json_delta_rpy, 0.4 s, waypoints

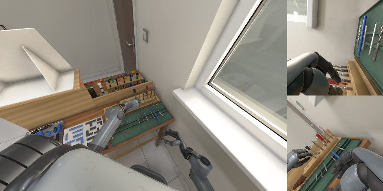R 363 -19 58, -9 98 -17, 99 6 -16, 30, tips 17 23 123, 26 70 125, 6 70 124, -15 70 121. L 527 231 87, 79 14 -60, -43 82 -38, 2, tips 17 -33 123, 25 -59 124, 6 -44 74, -13 -40 66. Base. Head 20 48. Camera 123 27 665, 63 23 -74, 35 -94 0

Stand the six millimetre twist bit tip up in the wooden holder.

{"right": {"position": {"x": 0.4, "y": -0.2, "z": -0.2}, "thumb": {"thumb_x": 0.1, "thumb_y": -0.3, "thumb_z": 0.4}, "index": {"index_x": 0.0, "index_y": -0.3, "index_z": 0.1}, "middle": {"middle_x": 0.0, "middle_y": -0.4, "middle_z": 0.1}, "ring": {"ring_x": -0.2, "ring_y": 0.2, "ring_z": 0.1}}, "left": {"position": {"x": -3.6, "y": -44.4, "z": 5.6}, "rotation": {"roll": -6.5, "pitch": 22.0, "yaw": 3.9}, "thumb": {"thumb_x": 0.1, "thumb_y": 0.6, "thumb_z": 1.0}, "index": {"index_x": 0.0, "index_y": -0.6, "index_z": 1.0}, "middle": {"middle_x": 0.0, "middle_y": -0.5, "middle_z": 0.4}, "ring": {"ring_x": 0.0, "ring_y": 0.0, "ring_z": 0.9}}}
